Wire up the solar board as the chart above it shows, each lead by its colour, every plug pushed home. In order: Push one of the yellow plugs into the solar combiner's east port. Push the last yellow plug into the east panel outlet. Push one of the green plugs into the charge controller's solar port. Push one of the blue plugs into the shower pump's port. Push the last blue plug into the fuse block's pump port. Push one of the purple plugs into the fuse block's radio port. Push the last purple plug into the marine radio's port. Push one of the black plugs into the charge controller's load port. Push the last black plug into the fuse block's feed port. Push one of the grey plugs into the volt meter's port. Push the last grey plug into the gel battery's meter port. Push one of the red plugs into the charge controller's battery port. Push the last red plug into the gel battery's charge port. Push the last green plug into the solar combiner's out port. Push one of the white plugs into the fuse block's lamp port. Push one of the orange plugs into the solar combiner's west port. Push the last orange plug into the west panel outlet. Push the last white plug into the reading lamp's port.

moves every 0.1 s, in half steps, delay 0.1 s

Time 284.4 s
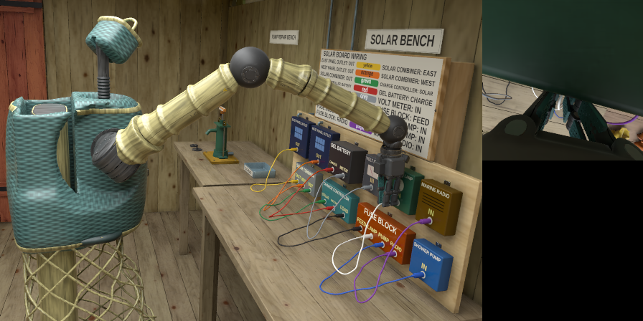C515 R624616593508600502529500404013e508516577

R498500500
R496500501
hold
R496498499
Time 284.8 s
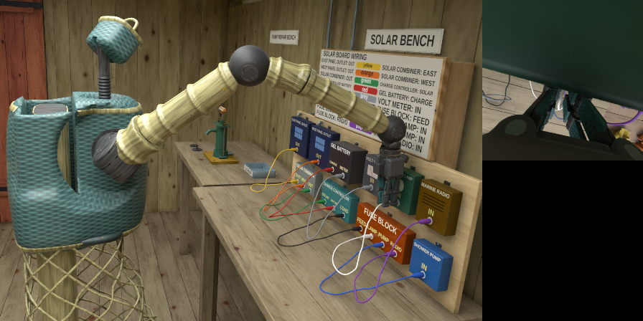C515 R623616593509600502530499404013e506515577

hold
hold
R496498499500500500540
hold
hold
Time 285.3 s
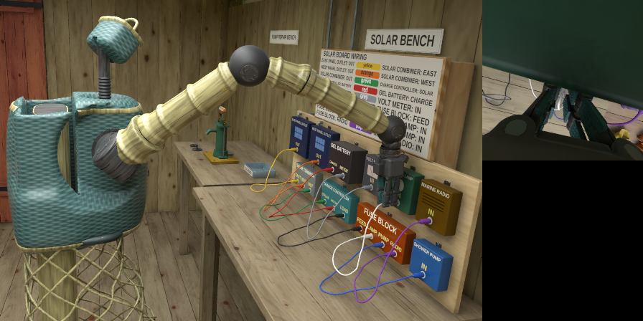C515 R623616593509600502530500405021e506515576

hold
R499500504
hold
R482496498
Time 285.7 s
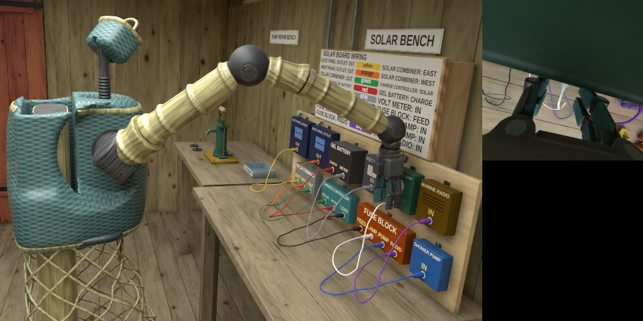C515 R623616593509600502530500405053e506515576

R452488486
R436484482500492500500
R442484483500478500500
R456490487500458502500
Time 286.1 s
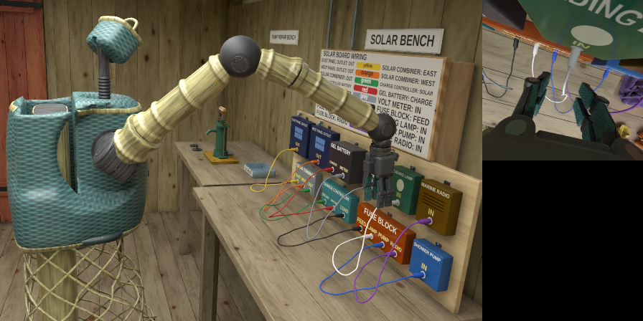C515 R613614590509600503534500406053e500509572

R468494490500438502500e477500443
R469494490500424502500
R467492492500418500500
R467490492500416500500
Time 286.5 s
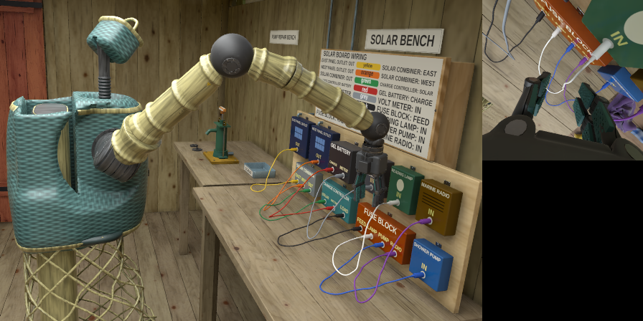C515 R606613587506600507575500434053e494508559

R468492490500414500500
R468494490500412500500
R468494490500414502500
R467492492500414502500
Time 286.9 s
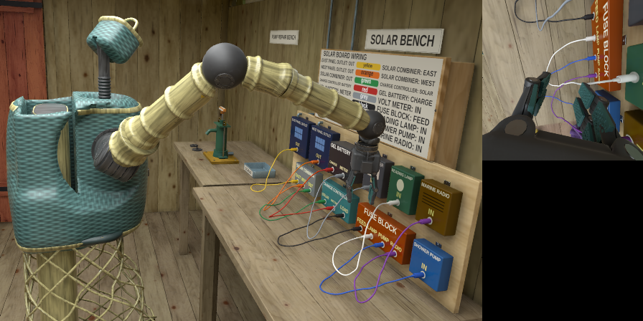C515 R597611585500600509600500502053e490516540

R465490491500412500500
R466490489500414500500
R468492488500414502500
R468494490500414502500e491522469
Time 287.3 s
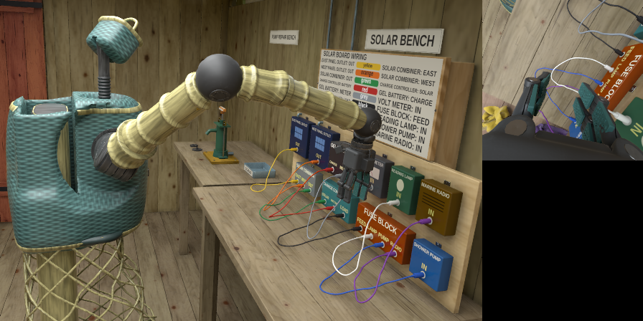C515 R591609582495600507582500558053e487521532

R467492492500414500500
R468490490500414500500
R468490490500414500500
R475494492500434502500
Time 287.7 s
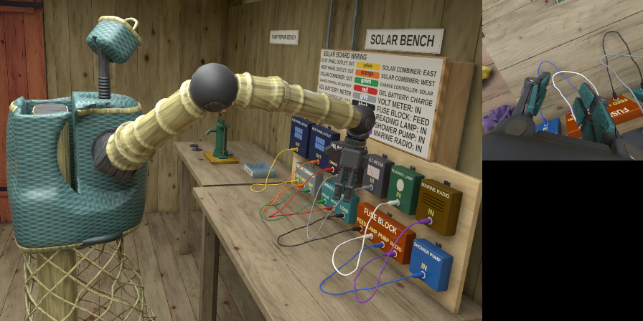C515 R584607580491600502528500596053e485526524

R488498497500470502500
hold
R500498502500500500500
hold
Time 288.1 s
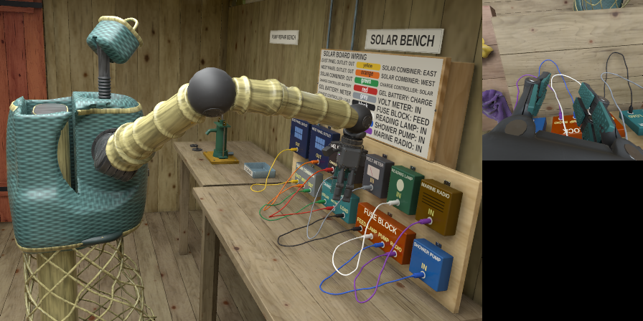C515 R582607579490600500507500600053e484529521

R490498498500480500500
R479494493500444500500
R469492490500422500500
R468490488500416500500
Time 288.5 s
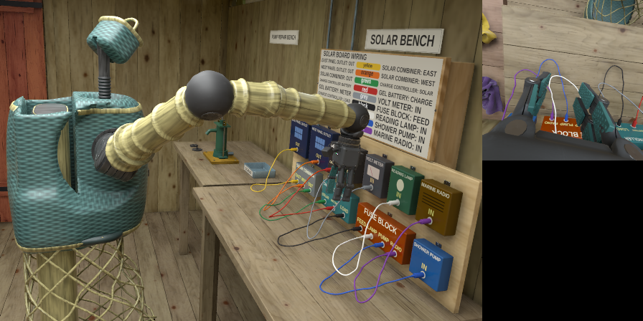C515 R579606578490600498478500598053e482531518

R468490488500414500500
R468492488500414500500
R468492488498414500500
R470492488498414501500
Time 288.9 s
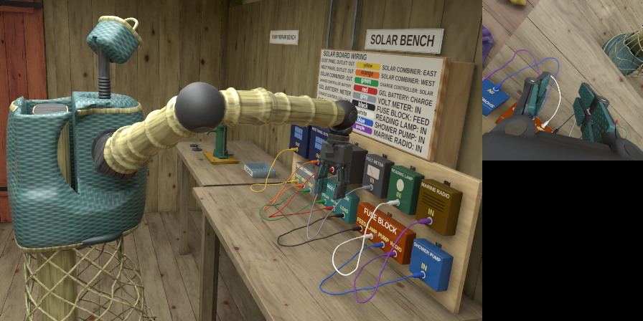C515 R571604574495600492418500557053e477539508

R469490490500414502500
R468492490500412502500e482562456
R468492488500412500500e485582453
R469494486500414500500e488586458
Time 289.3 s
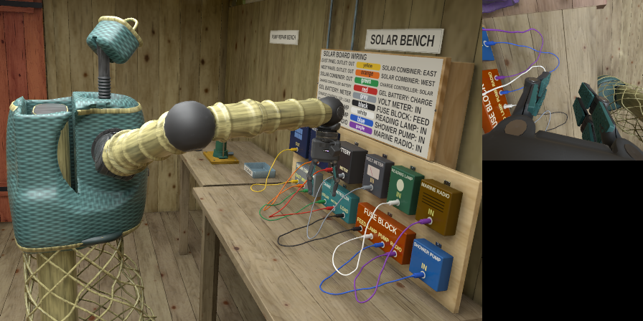C515 R565603572500599490400500502053e473547502

R470494488500414502500e491588463
R469494490500414502500e487578468
R468494490500414502500e485574471
R466492489498414500500e485566478
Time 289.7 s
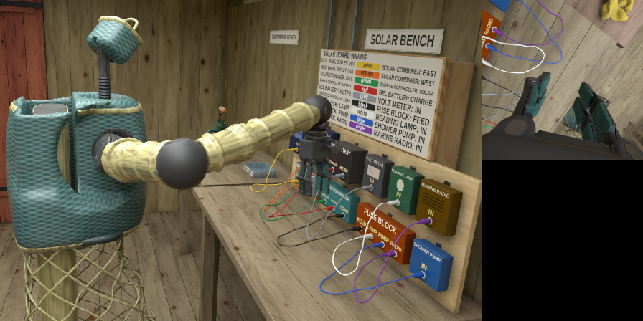C515 R559601569506600492420500439053e470566493

R468496488498414500500e483562479
R470498488500414502500e480556481
R469500490500416502500
R471500491500424500500
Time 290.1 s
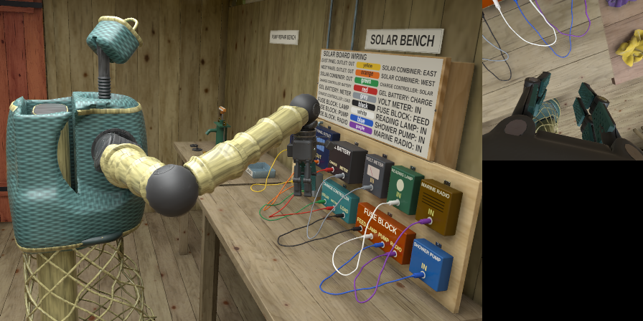C515 R552601566509600497475500403053e466580488

R475504492500436500500
R481512495500452502500
R488512499500470502500
hold
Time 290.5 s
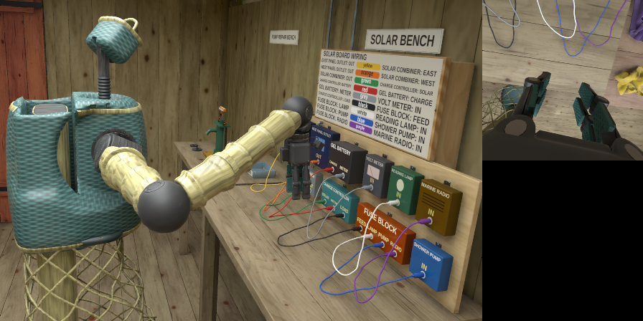C515 R547603564509600502520500402053e462590485

R498500501500498500500
R500498502
hold
hold
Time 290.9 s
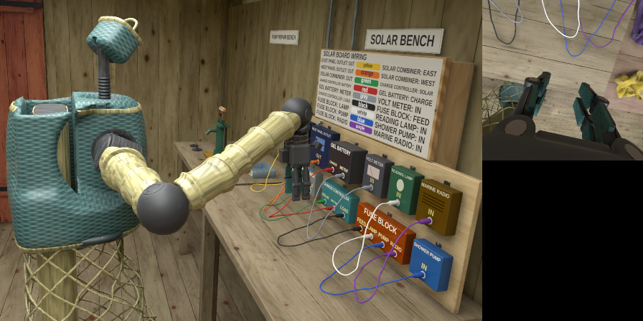C515 R546603564509600502521500402053e462590485

hold
hold
hold
hold
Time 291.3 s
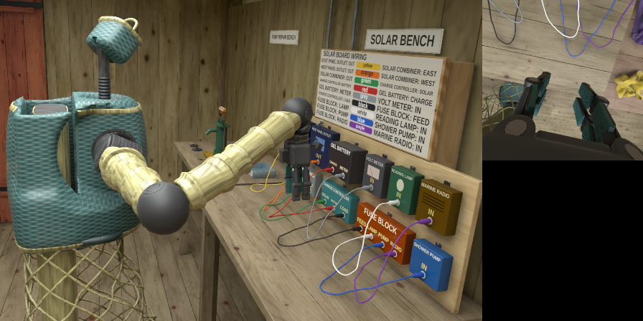C515 R546603564509600502521500402053e462590485

hold
hold
hold
hold
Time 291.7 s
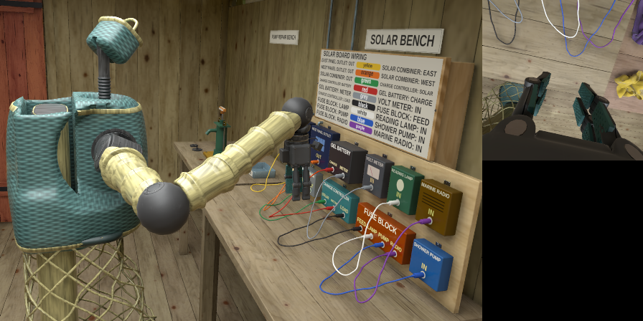C515 R547603564509600502521500402053e462590485

done
